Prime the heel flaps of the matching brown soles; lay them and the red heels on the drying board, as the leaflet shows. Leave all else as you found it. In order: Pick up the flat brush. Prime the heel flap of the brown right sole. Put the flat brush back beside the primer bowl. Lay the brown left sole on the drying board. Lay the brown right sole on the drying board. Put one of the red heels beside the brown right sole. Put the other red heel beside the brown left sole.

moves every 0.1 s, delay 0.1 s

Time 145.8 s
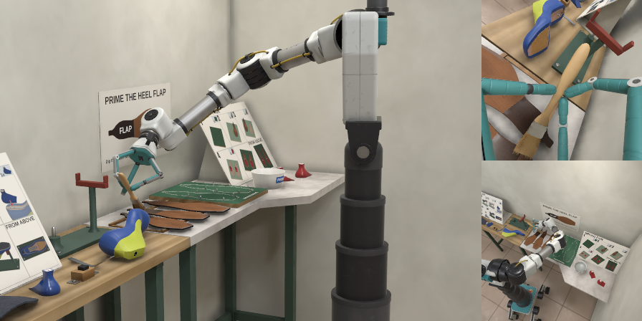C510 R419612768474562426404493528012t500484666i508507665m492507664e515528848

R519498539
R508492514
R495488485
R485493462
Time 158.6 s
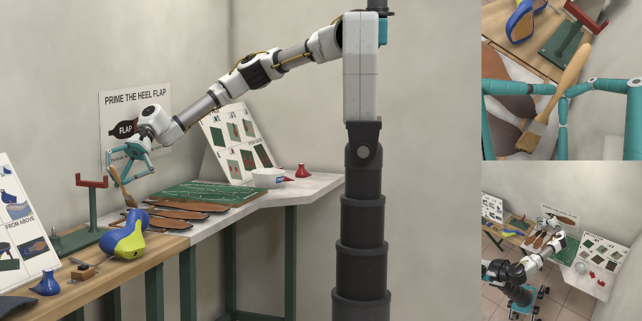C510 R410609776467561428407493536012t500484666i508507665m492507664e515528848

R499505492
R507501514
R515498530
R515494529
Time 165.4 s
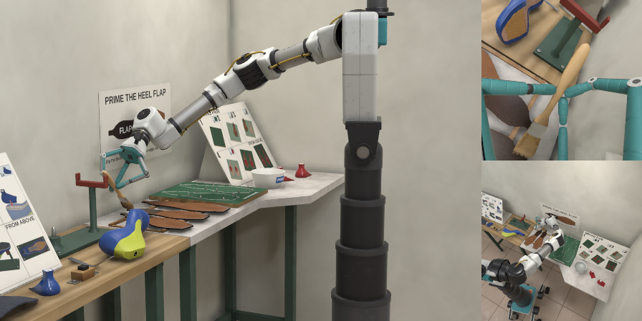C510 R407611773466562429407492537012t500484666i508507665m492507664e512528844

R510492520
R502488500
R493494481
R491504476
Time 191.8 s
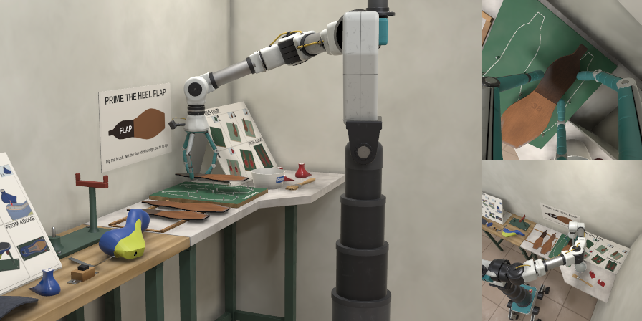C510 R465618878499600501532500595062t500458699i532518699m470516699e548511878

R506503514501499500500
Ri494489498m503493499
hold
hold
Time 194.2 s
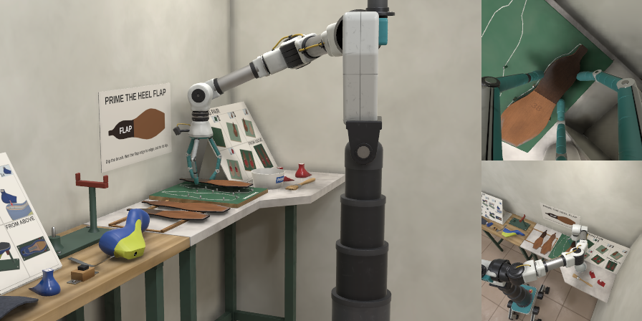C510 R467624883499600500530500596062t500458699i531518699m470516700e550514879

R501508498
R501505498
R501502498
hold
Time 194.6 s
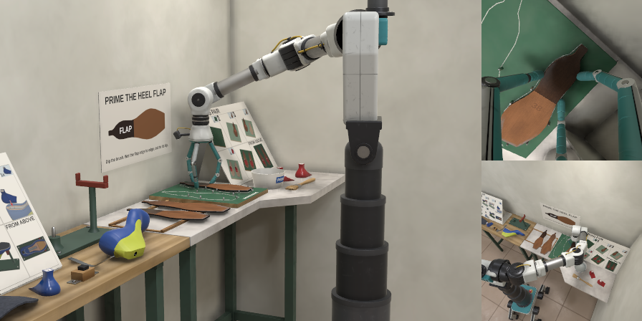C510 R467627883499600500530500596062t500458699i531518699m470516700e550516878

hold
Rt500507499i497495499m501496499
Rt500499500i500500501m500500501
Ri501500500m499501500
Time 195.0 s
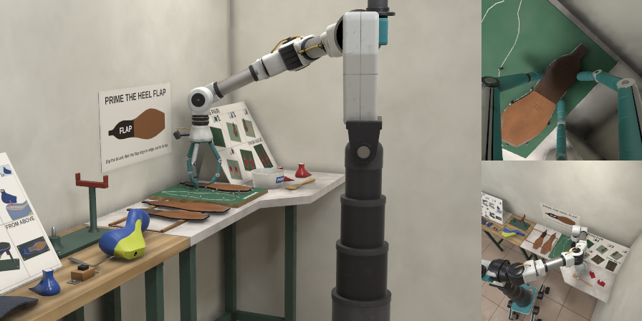C510 R467627883499600501530500596063t500458699i531519699m470516699e549516878

Rt500499500i502500500m498501500
Rt500499500i502501499m497501500
Rt500498500i502501500
Rt500498500m496502501
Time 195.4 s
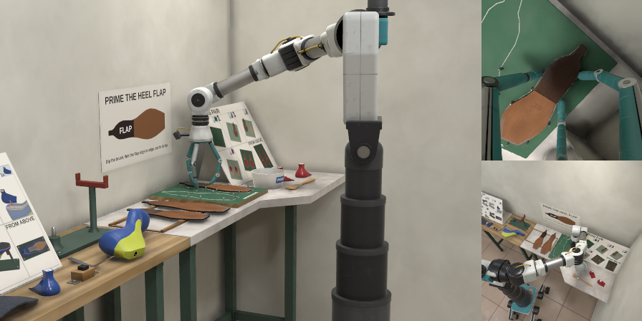C510 R467627883499600500530500596066t500455699i533520699m470517699e549516878

Rt500499500m495502501
R501498499t500501500
R501494499t500503500m494502501
R500487497m494502501
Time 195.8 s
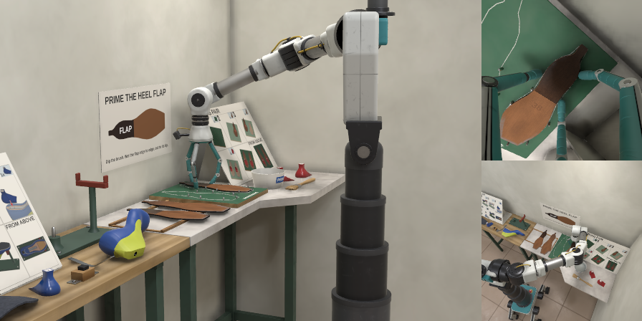C510 R467627883499600500530500596068t500455699i534521699m469518699e549516878

R499477493
R495471484m496501500
R490468471i502501500m498501500e493486499
R485474458m499502500
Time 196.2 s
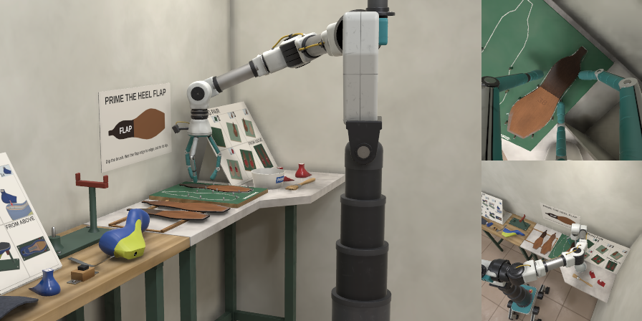C510 R466620880499600501529500596071t500457699i534521699m463520700e550513879

R480482447501499501500i502501500
R477491440
R475495436i501500500
R475497435
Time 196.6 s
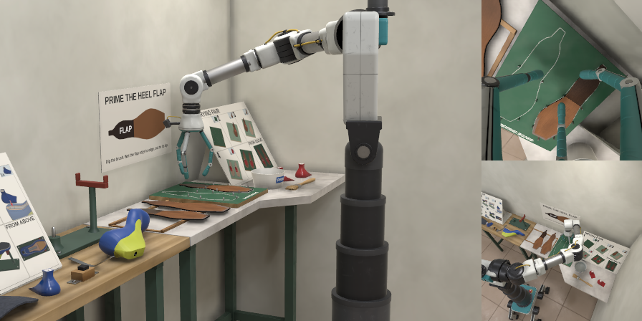C510 R459615863498600501529499596073t500457699i536522699m463521700e544510877

R475498435
R475499435
R475499434e464504472
R475499435500499501500e462503469
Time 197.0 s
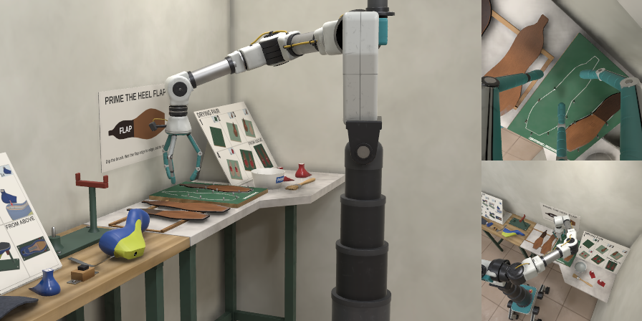C510 R450615841498600501529499596073t500457699i537521699m463521700e533511869

R475499435e465502468
R475499436
R475499436
R476502439
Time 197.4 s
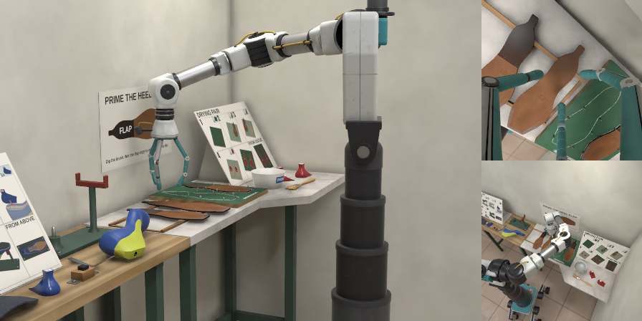C510 R441615820498600501528499596073t500457699i537521699m463521700e520512858

R479506443500500501500
R483509453
R488509466
R493506480
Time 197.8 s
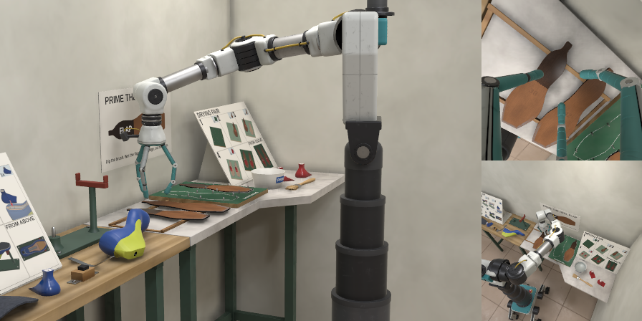C510 R434617802498600501528499596073t500457699i537521699m463521700e509515845

R497503490
hold
hold
hold
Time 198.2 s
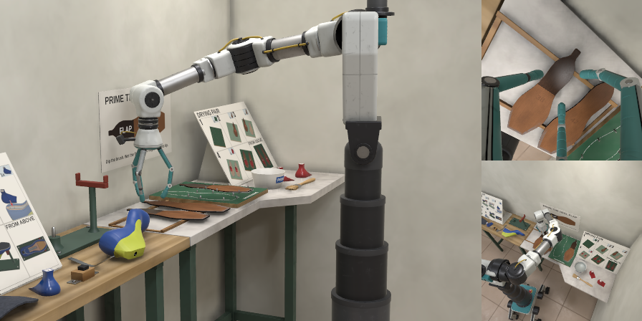C510 R432619798497600501528500596073t500457699i537521699m463521700e507516841

hold
hold
R501499500
hold
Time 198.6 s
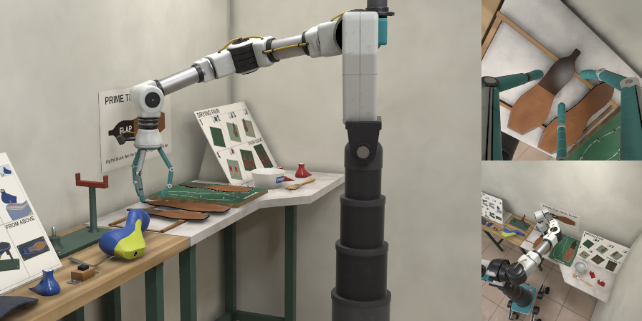C510 R432619798497600501528500596073t500457699i537521699m463521700e507516841

R501499500
R501499500
hold
hold
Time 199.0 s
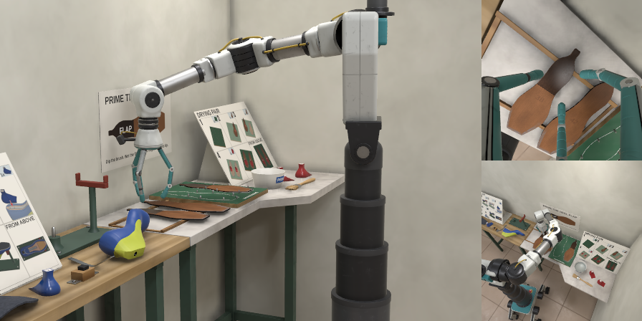C510 R432619798497600501528500596073t500457699i537521699m463521700e507516841

hold
R501503499t500497500i503502500m497502499
R501509499
R500517499501499500500m498501500
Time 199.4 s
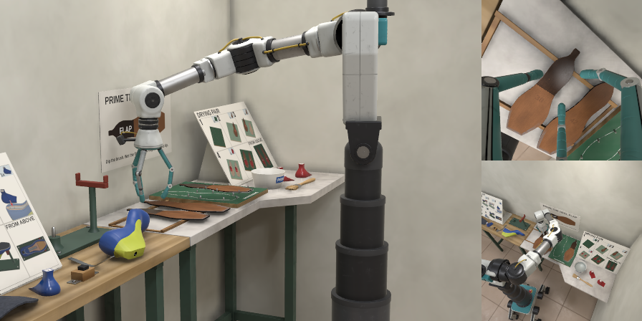C510 R432619798497600501528500596076t500455699i538522699m461522699e507517841

R499521499
R499521498
R501518498
R501513499
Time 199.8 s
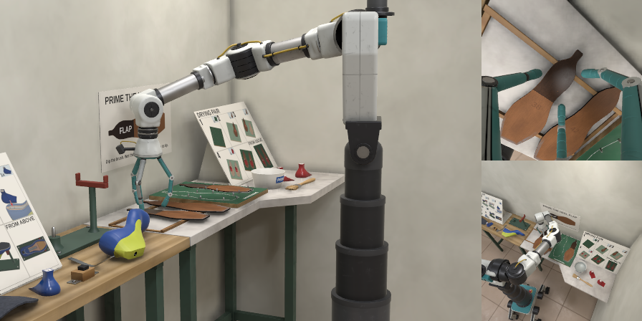C510 R432627798497600502527499596079t500454699i539523699m460523700e506520838

R501508499
hold
hold
hold
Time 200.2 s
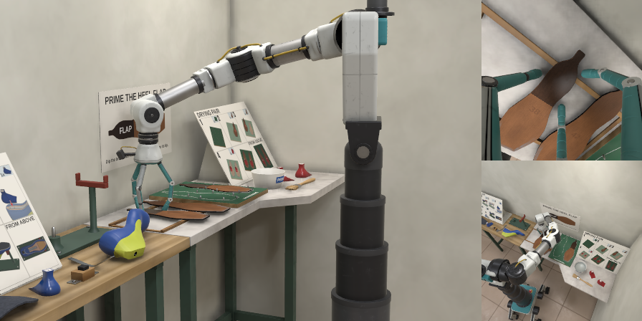C510 R432630798497600502527499596079t500454699i539523699m460523700e506523837

hold
Rt500506500i496497500m505497500
Rt500511500i491494500m510495500
Rt500512500i490494500m511494500
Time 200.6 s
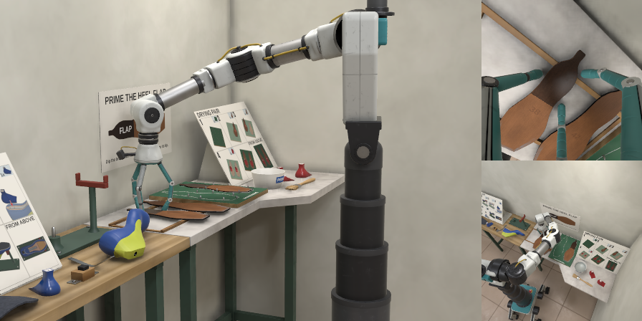C510 R432630798497600502527499596073t500458699i537522699m463521700e506523837

Rt500512500i490494500m511494500
Rt500502500i498498500m501498500
Rt500506498i493494498m505495498
Rt500511497i488491497m510491496
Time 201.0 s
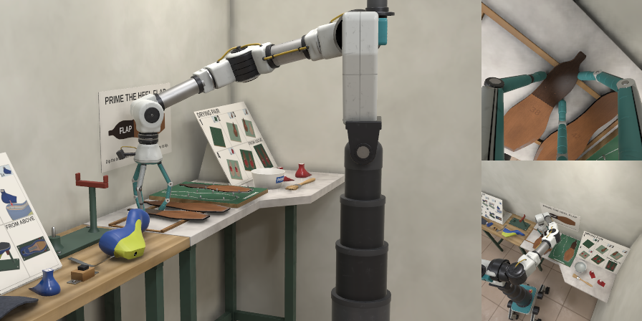C510 R432630798497600502527499596062t500462700i532520700m469519700e506523837

Rt500512497i488491497m512491496
Rm510492498
Ri490491498m508492498
Ri491490498m508491498
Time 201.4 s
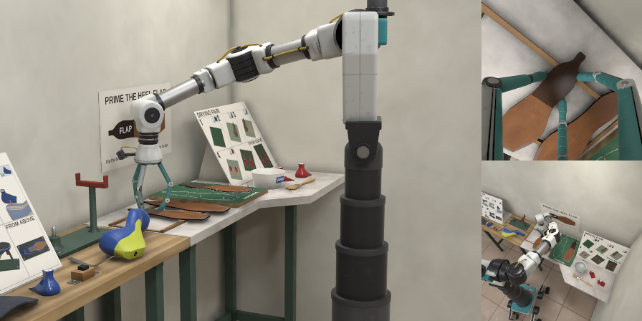C510 R432630798497600502527499596058t500463699i530519699m472518699e506523837

hold
hold
R501497499i491490498m507490498
R501496499
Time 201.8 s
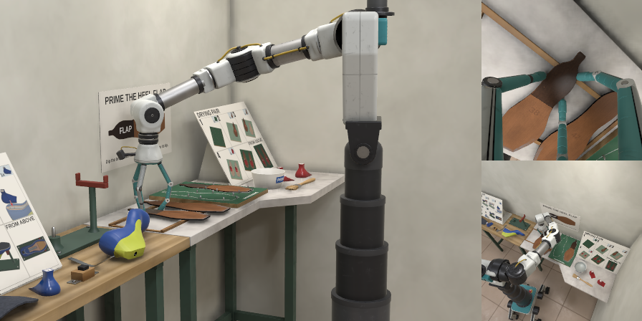C510 R432630798497600502527499596058t500462699i530519699m472518699e506523837

R501491499
R501487499i492490498
R501481499
R501479500
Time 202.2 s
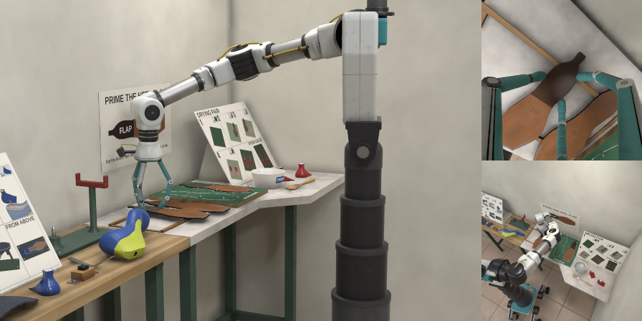C510 R432627798497600502527499596059t500462699i530518699m471517699e506521838

R501480499i493489498m507491498
R501485500
R501491499
R501495499
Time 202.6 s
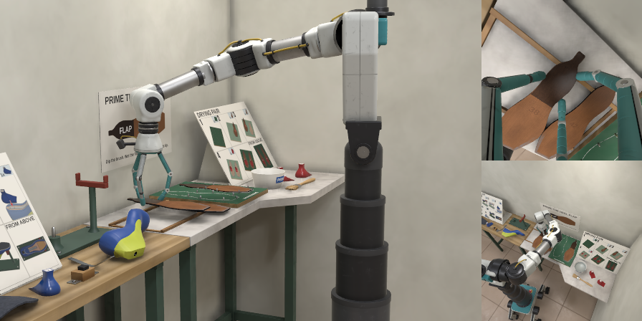C510 R432622799497600502527499596059t500462699i531517699m471517699e507518840

Rm505491498
hold
hold
R503495506
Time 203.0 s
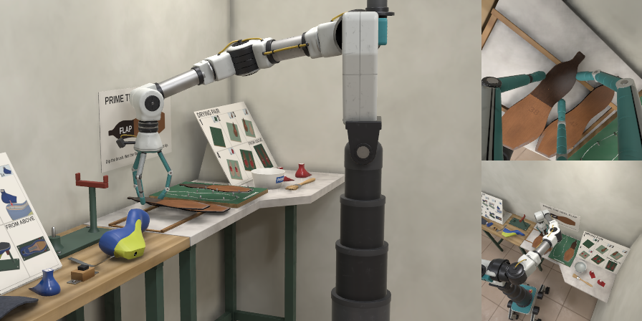C510 R432621799497600502527499596059t500461699i530517699m471517699e507518840

R506491514
R512487530
R517487544500500499500
R521490555i494490498m504491498
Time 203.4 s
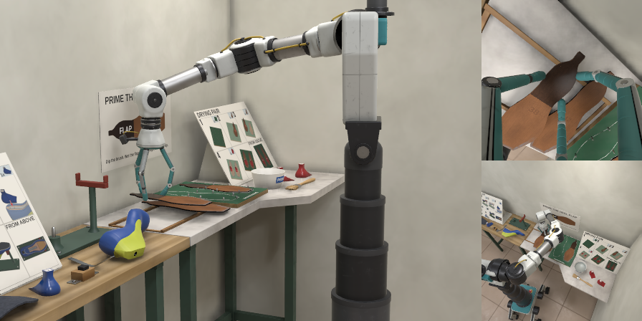C510 R433619803497600502527499596059t500461699i530517699m471517699e509516844

R523494561499500499500e531493539
R523497563499500499500
R523498564
R523498563
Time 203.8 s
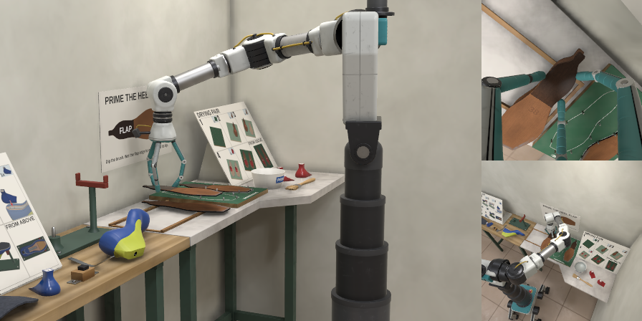C510 R441617826497600501527499596059t500461699i530517699m470516699e519513857

R523499562500500498500
R522502558
R519505551
R515506539
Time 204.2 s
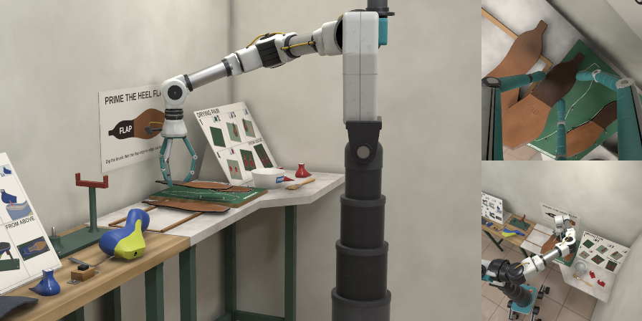C510 R449617846499600501527499596059t500461699i530517699m470516699e530513867

R510505525
R506503512
R503501505500501500500
hold
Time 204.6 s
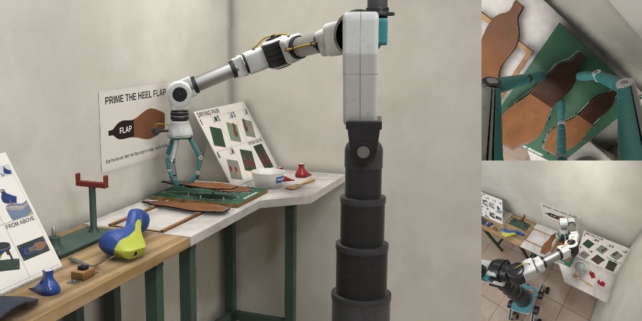C510 R452620855499600501527499596059t500461699i530517699m470516699e535514870

R501498499
hold
hold
hold
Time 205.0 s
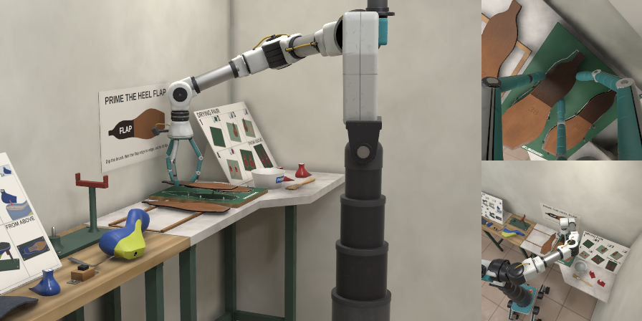C510 R452620856499600501528499596059t500461699i530517699m470516699e535514870

hold
R501498498
hold
hold
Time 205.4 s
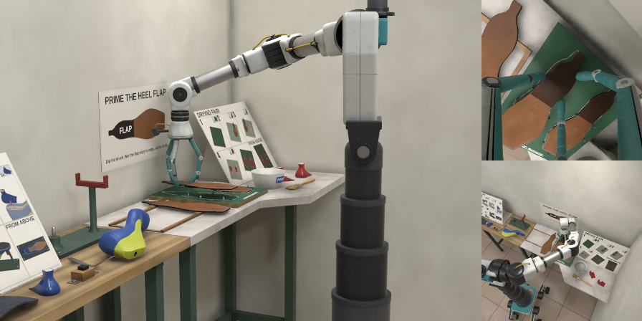C510 R452620856499600501528499596059t500461699i530517699m470516699e535514870

R501498499500499500500
R501498500499498500500
R502500500
R502503500
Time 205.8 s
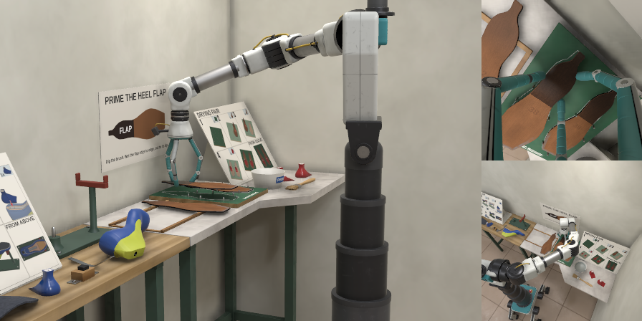C510 R452620856499600500526500596059t500461699i530517699m470516699e535514870

R501507499
R501510498
R501512498
R501512499
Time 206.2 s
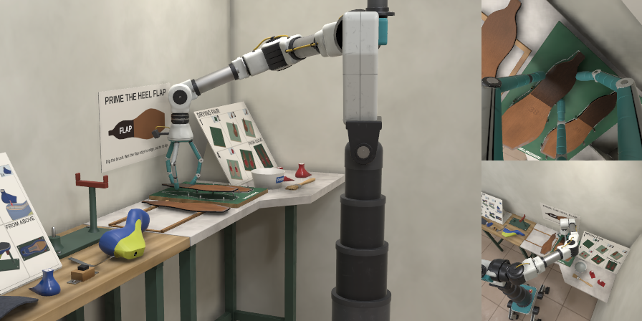C510 R452623856499600500526500597059t500461699i530517699m470516699e535515870

R501510499
R501508499
hold
hold
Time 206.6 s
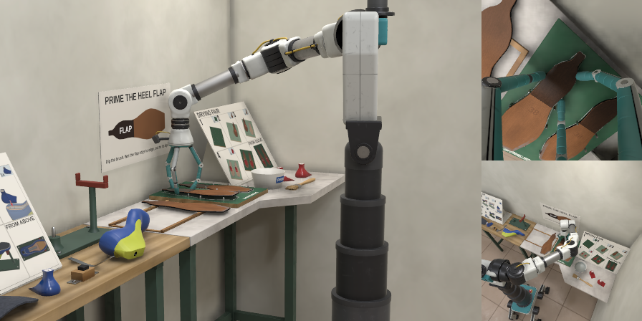C510 R452627856499600500526500597059t500461699i530517699m470516699e534517869

hold
R501499498501500501500
R501498498502500502500
R502498498502500503500
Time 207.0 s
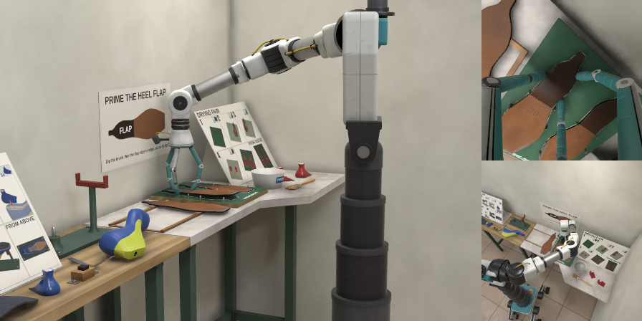C510 R452627856499600500526500597059t500461699i531517699m470516699e534518869

R502498498502500503500
R502498499
hold
R501499499500500501500
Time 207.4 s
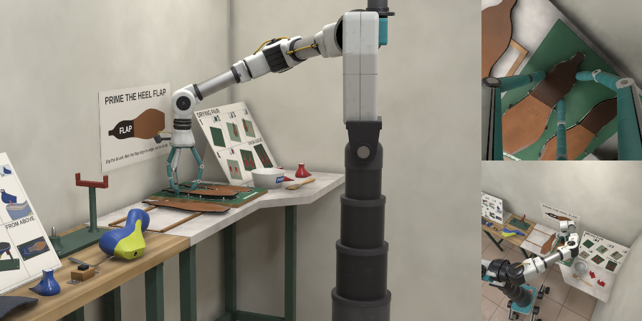C510 R452626856496600502526499597059t500461699i531517699m470517699e536517870

hold
hold
hold
hold
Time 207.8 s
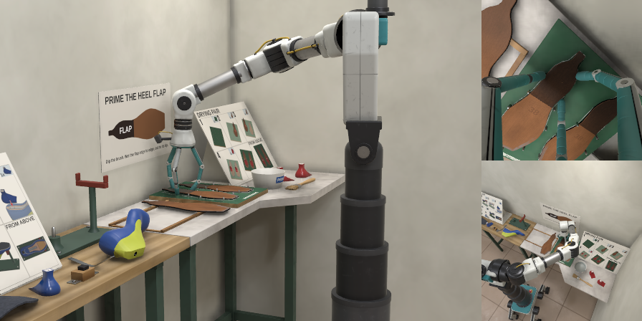C510 R452627856495600502526500597059t500461699i530517699m470516699e536517871

R501498499
hold
R501498499501500501500
R502498499501500502500
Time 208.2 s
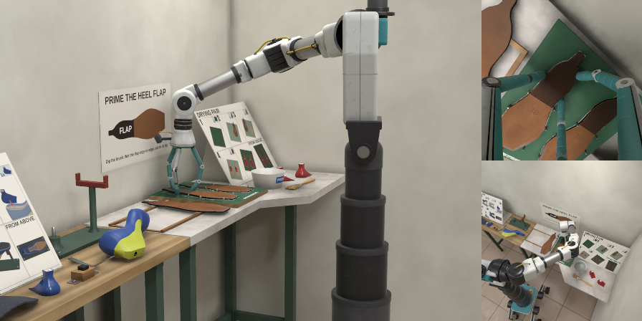C510 R452627856495600502526500597059t500461699i530517699m470516699e536517871

R502498499501500502500
hold
hold
R501498499
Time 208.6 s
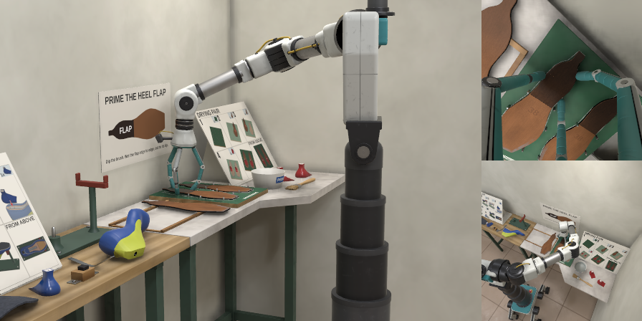C510 R452626856493600503526499597059t500461699i530517699m470516699e537516871

hold
hold
Rt500506499i497495499m503496499
Rt500499500i500500501m501500500
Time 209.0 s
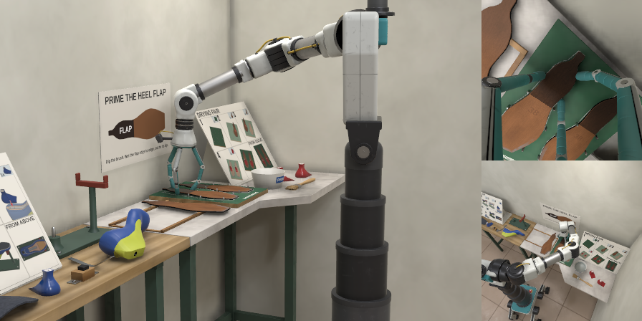C510 R452626856493600503526499597059t500461699i530517699m470516699e537516871

Ri501500500m499500500
Rt500499500i501501500m498501500
Rt500499500i502501499m497501500
Rt500498500i503501500m497501500
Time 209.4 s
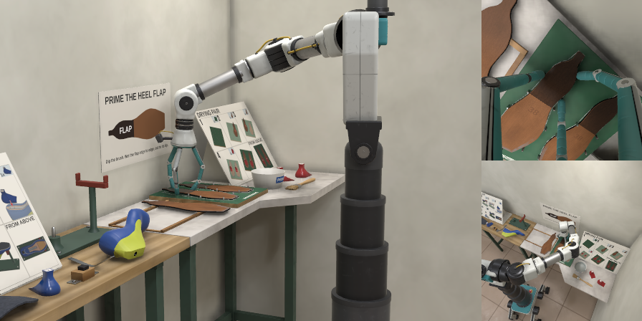C510 R452626856493600503526499597063t500459699i532518699m469518699e537516871

Rt500497500i504502500m496502500
Rt500498500i504502500m495503500
Ri503502500
hold
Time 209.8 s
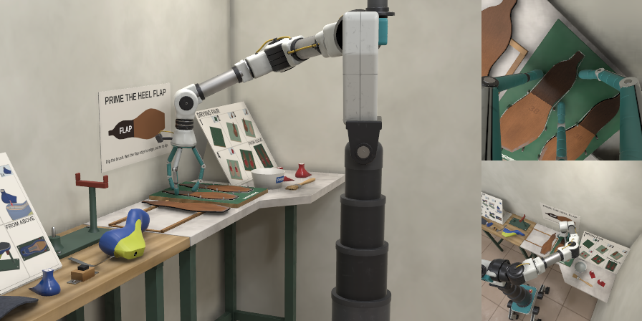C510 R452626856493600503526499597071t500456699i536520699m465520699e537516871

R501497499m499501501
R501494499
R501488499
R501482499e502490503
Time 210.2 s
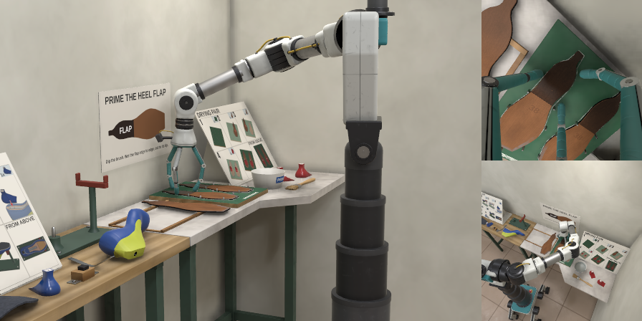C510 R452626856493600503526499597074t500456699i537521699m462521700e537516871

R501479499
R501482499
R501487498
R501493498
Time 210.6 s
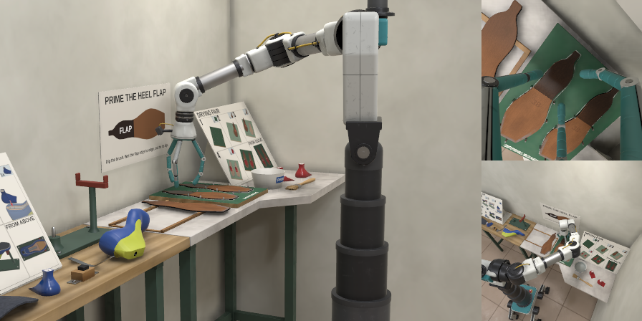C510 R452620856493600503526499597074t500456699i537521699m462521700e538513873

hold
hold
hold
R508496497t500505501i495498501m505497500
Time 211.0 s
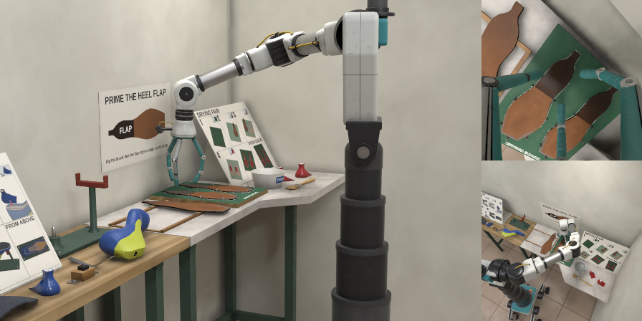C510 R452619856493600503526499597074t500456699i537521699m462521700e538512873

R517493494t500511501i490495501m510495500
R534487490t500512500i490494500m511494500
R547482487500499500500t500512500i489494500m511494500
R557478484500499499500t500506499i493496499m506496499
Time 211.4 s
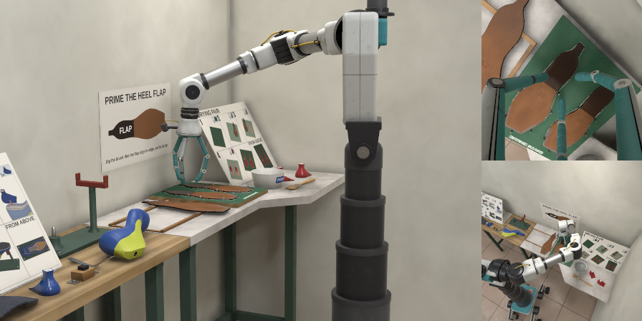C510 R459617854493600503526499597051t500468700i527516700m473516700e542511875

R561477483t500518495i478487493m521488493
R560478488500499498500t500503500i498499500m502499500
R558481497t500511497i487493496m513493496
R552486514499499498500t500494503i509505504m492505504
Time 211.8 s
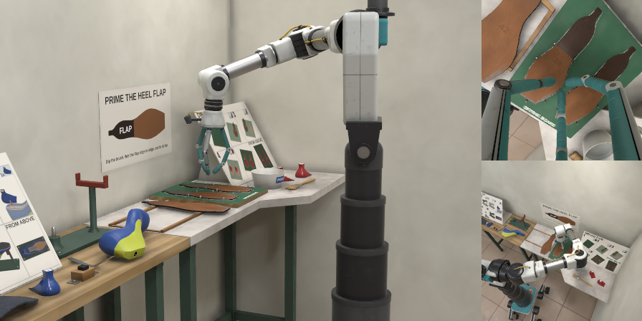C510 R479609850493600503525499597023t500480698i514508697m485509697e557506882

R546491530t500495502i507504502m494504502
R542495544499499498500m491505503
R539497551
R538498554499499498500
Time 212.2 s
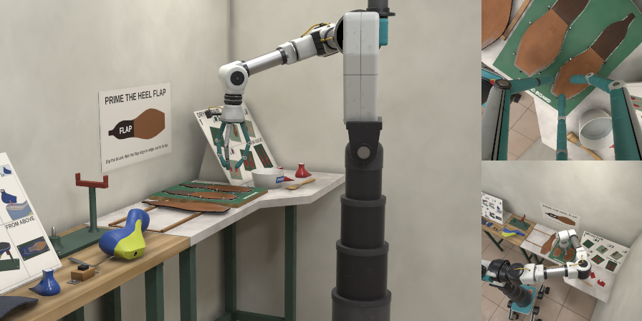C510 R495607860495600502524499597035t500476700i521512699m480512699e575505887

R538497555
R538497555
R538497555500499499500
R538498555
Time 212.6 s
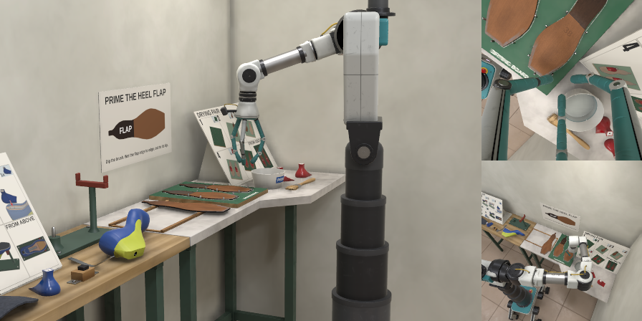C510 R507606879496600501523500597036t500476700i521512699m479512699e592504887

R537498555500499498500
R537498555
R537498555
R537500554500499499500
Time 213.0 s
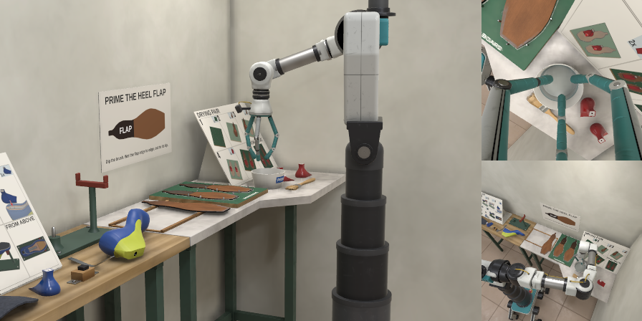C510 R520606898498600500522500598036t500476700i521512699m479512699e604502886

R536503551
R533508547
R529511542501500499500
R523511532
